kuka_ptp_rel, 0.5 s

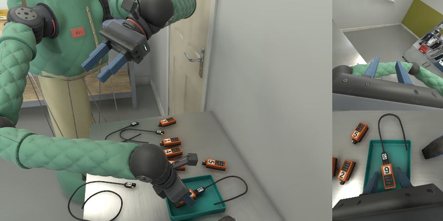R joints 59 47 -51 74 -93 74 -44, 967 -403 31, 26 46 -85, 87 -48 0, 48. L joints 99 -6 -84 65 134 -48 147, 768 -487 399, -19 -85 -48, -98 12 17, 46. Torso joints 645. Camera 1176 -825 629, -46 70 -55, 83 55 0

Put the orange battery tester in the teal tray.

R: PTP_REL {A1 3.84, A2 2.18, A3 0.95, A4 2.64, A5 1.36, A6 4.61, A7 2.33}
